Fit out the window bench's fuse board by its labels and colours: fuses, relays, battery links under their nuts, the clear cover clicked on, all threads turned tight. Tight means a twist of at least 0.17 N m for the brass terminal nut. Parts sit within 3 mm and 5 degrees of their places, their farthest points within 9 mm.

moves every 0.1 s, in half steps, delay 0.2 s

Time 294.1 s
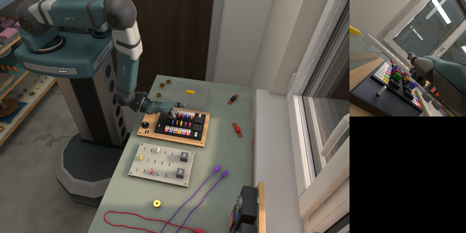C547 R504698427558579481575439476000t554600578i523547556m505546554e461586438

R503514499
R502514501
R499510502
R497508501
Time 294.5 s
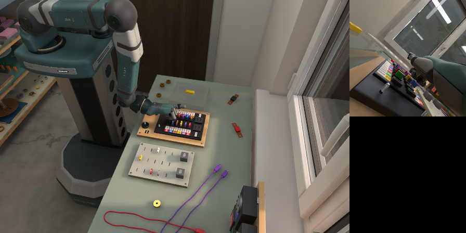C547 R504701427558579481575439476000t554600578i523547556m505546554e461588438

R496508500
R496510500
R497516501
R497522503
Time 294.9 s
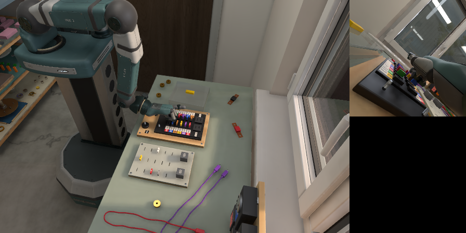C547 R504701427559579481575438476000t554600578i523547556m505546554e461590437

R497528503
R498534504
R499532502
R499526502
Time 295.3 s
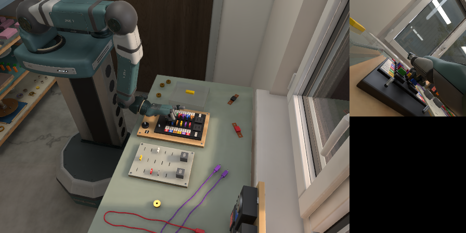C547 R503703428559579480575438476000t554600578i523547556m505546555e461591437

R502516501
R504504500
R504492500
R504480502
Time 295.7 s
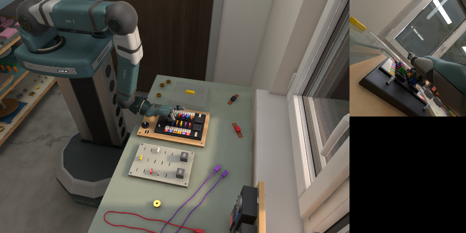C547 R503703428558579480575439476000t554600578i523547556m505546555e461591437

R504474502
R504474502503500503500
R503476499505500513500
R500476500507500523500
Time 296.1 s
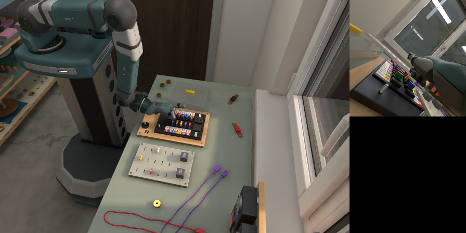C547 R504699428558579481575439475000t554600578i523547556m505546554e461587438

R497476501509500530500
R497478503510500533500
R495478502511500531500
R496478500511500531500
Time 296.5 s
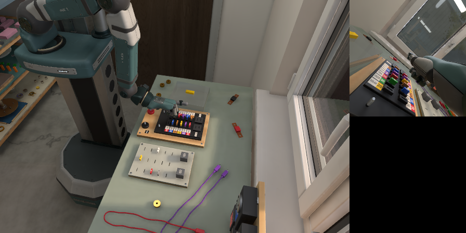C547 R503694428543589486585455473000t554600578i523547556m505546554e458574439

R496478500510500533500
R495478502511500531500
R495482502509500528500
R497486501507500523500
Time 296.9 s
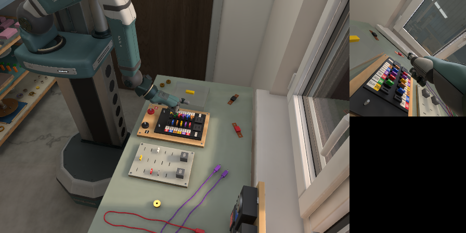C547 R502690428522597493593477470000t554600578i523547556m505546554e451559441

R498490499
hold
R500500500
hold
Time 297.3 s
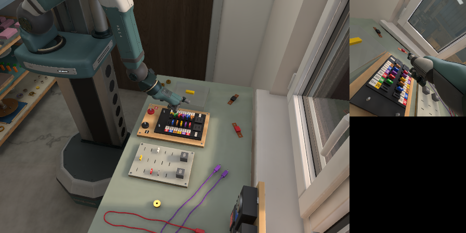C547 R500687429509600497595491469000t554600578i523547556m505546554e447552442

Ri501502495m500503495
Rt506495503i500495499
Rt517476517i499485523m501501500
Rt512443536i497498556m501499507
Rt481415543i495540569m501500516
Rt451417531i494568547m501498517
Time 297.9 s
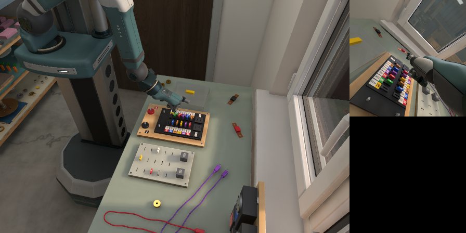C547 R500687429509600497595491469000t560594583i523539558m505545551e447552442

Rt448440512i495558517
Rt469468499i498533498m500500506
Rt488485496i499513496m500501506
Rt495493498
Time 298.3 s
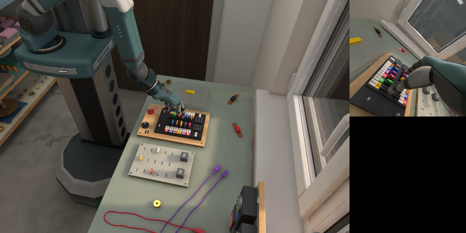C547 R500688429509600497595490469049t529503627i516592627m507542569e447552442

Rt497497499m500501503
hold
hold
R489498504t500503501i500498500
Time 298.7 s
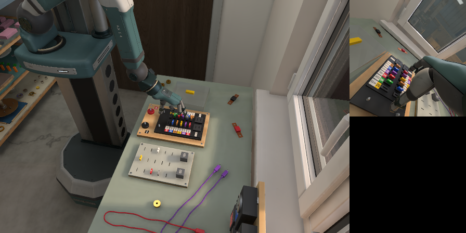C547 R501688429509600497595490469070t516488623i515601625m506543574e447552442

R476496509t500512501i500489500
R456494520499498502500
R440492528t500513500
R431490533500498500500t500511500i500492499
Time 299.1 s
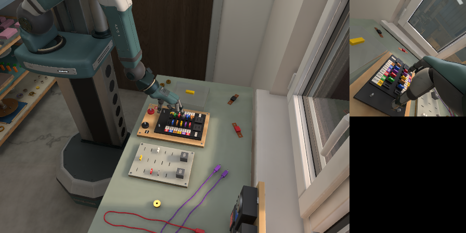C547 R497687430509600497595490469058t516495625i515593627m506544574e447551442

R434492532500498500500t500513500i500488500
R450494524t500513500i500487500
R469496515t500511500i500488500
R486498507t500510500i500488500
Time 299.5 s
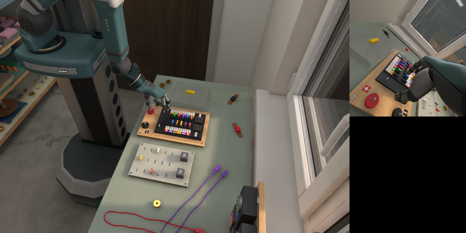C547 R483685437509600497595491471038t515509624i515581625m506544574e444548444

Rt500509500i500488500
Rt500509500i500489500
Rt500510500i500495500
Rt500504500i500499500
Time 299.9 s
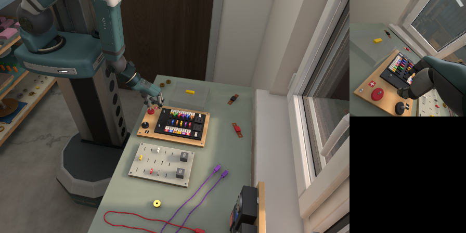C547 R480685438509600497595491471019t515522624i516567626m506544574e444547445

R500500500500500500500t501513496i502485495m500500498
Rt500504500i500498500m499500500
Rt501512497i502489497m500500499
Rt502523491i504480490m500500497
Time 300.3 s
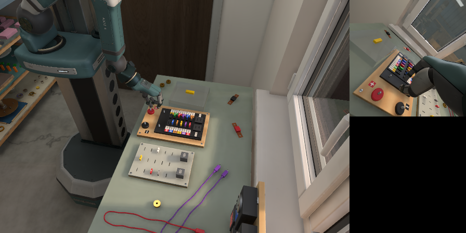C547 R481685438509600497595491471003t516532623i516556624m506544573e444547445

Rt499498501i499502501m500500501 B501500500
Ri498511504 B509500500
Rt499492503m500500502 B522500500
B536500499
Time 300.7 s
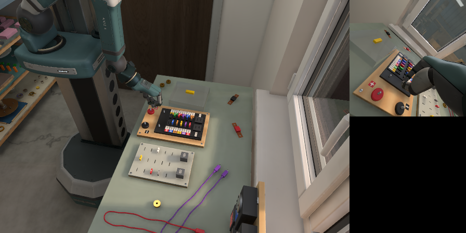C547 R481685438509600497595491471000t516538622i517553623m506544573e444547445

B547500499
B556500499
B560500499
B561500499
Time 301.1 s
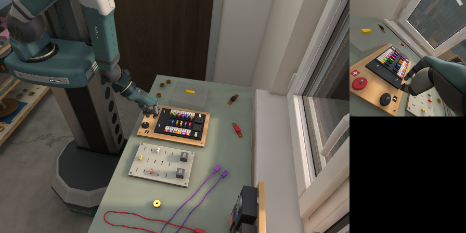C547 R477685421509600497595491471005t515532625i516561626m506544574e440547431

B557500499
B550500500
R499500502 B540500500
B528500500
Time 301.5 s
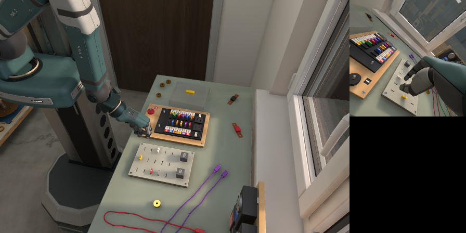C547 R471685396509600498595491471005t515532625i516561626m506544574e435547406

B513500500
hold
hold
R500508500 B500500500
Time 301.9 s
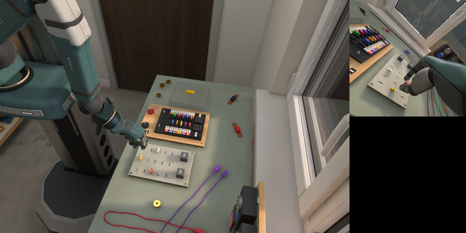C547 R469685387509600498595491471005t515532625i516561626m506544574e432547394

R499520497
R499540497
R500552496500502500500
R500556496
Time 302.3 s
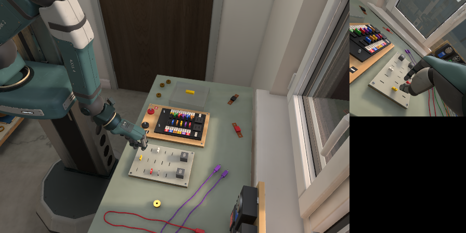C547 R469688387509600498595491471005t515532625i516561626m506544574e434549394

R499548497
R500534500
R500520500
hold
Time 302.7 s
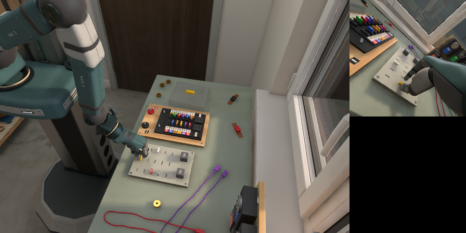C547 R469699386508600498595491470005t515532625i516561626m506544574e441560391

hold
R498500499
hold
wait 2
Rt500506500i500494500
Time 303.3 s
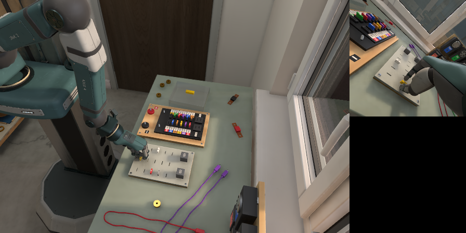C547 R469701386509600498595491470005t515532625i516561626m506544574e442563390

R501498498
Rt500506500i501493500
Rt500505500i501494499
Rt500505500i501495499
Rt501504498i501495498
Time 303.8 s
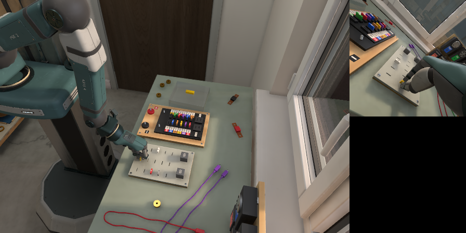C547 R469700386508600497595491470000t515537625i516556626m506544574e442562390

Rt501508497i501491497m500500498
Rt501510496i502489496m500500497
Rm500500497
Rt501511496m500500497
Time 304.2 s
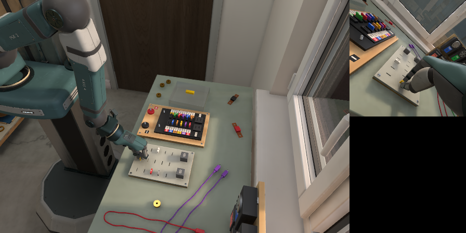C547 R469700386508600497595491470000t515538625i516554626m506544573e442562390

Rm500500497
R500494500m500500497
R500486500
R500472500t501510497i501489496m500500497
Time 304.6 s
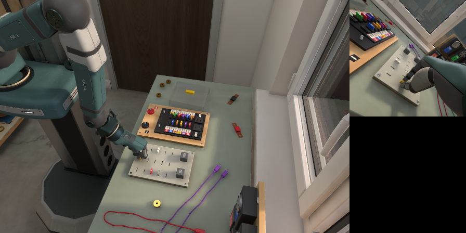C547 R469700386508600497595491470000t515539624i517554626m506544569e442562390

R503460497
R522458484500502500500
R542466468500504500500m500500497
R554478461500506500500
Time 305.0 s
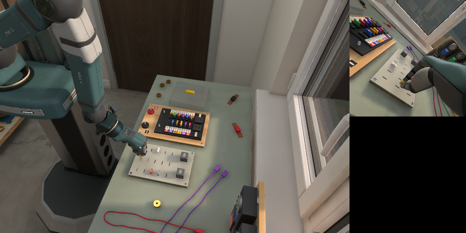C547 R470694385509600497595491470000t515538624i516553626m506544566e439557391

R554488461500506500500
R542492468500504500500m500501499
R524496480
R510498491
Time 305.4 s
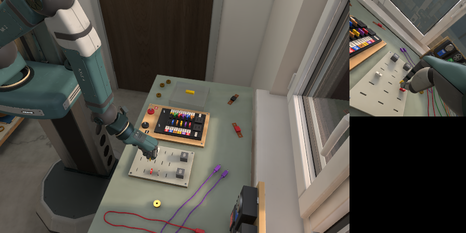C547 R481690377508600497594491466000t515538624i516553626m506544564e435553390

hold
hold
hold
B497500500
B488500500
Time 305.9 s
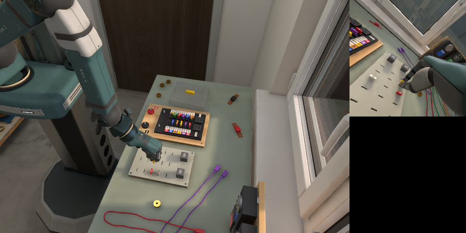C547 R483689376508600497594491466000t515538624i516553626m506545563e435553389

B475500500
B462500500
B452500499
B444500499
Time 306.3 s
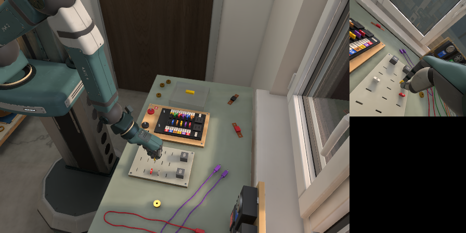C547 R484689380508600497594491466000t515538624i516553626m506545563e436553394

B439500499
B436500499
B437500499
B441500500
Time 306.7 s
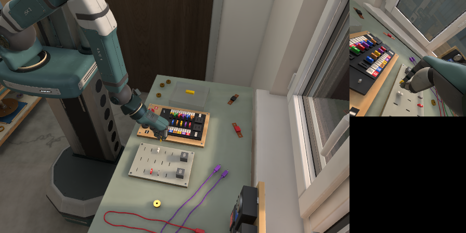C547 R489689403508600497593491466000t515538624i516553626m506545563e441553416

B449500500
B458500500
B469500499
B482500500
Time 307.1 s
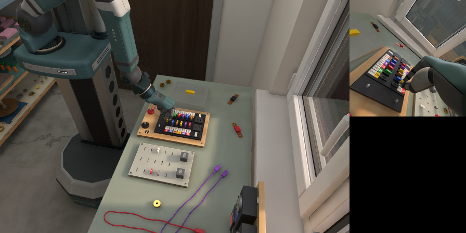C547 R495689427508600497593491466000t515538624i516553626m506545563e447553441

hold
hold
hold
hold
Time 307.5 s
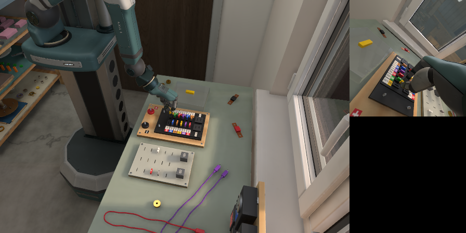C547 R497689436508600497593491465000t515538624i516553626m506545563e449553449

hold
hold
R500506504499498497500
R502514510497496497500
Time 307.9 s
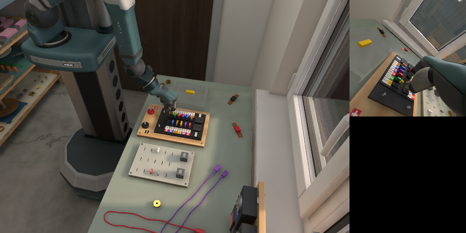C547 R497689436508600497593491465000t515538624i516553626m506545563e449553449

R502518510497496497500
R502516505497496497500
Ri502491497
R499502502
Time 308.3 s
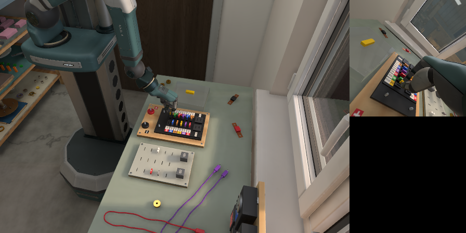C547 R497692437510599496594489468000t515538624i516553626m506545563e451555450

hold
hold
R498502499
R497504501
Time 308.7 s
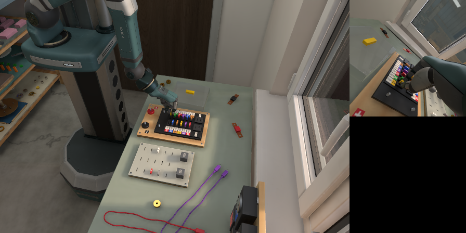C547 R497693437511599495594488469000t515539624i517554626m506545563e452557450

R497504501
R498506499t502510496i501489496
hold
hold
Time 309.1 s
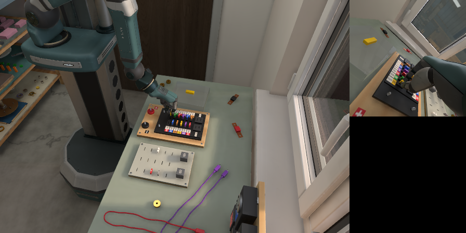C547 R497693438511599495594488469000t515539624i517554626m506545563e452557449

hold
R496506500t502512496i502487495
R495510502t503519492i503480491
Rt504523490i505477489
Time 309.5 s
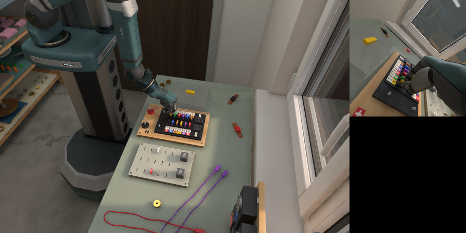C547 R497693437511599495594488469000t516539624i516554626m506545563e452557449

Ri504477489
hold
hold
R496510500t505532484i507468482
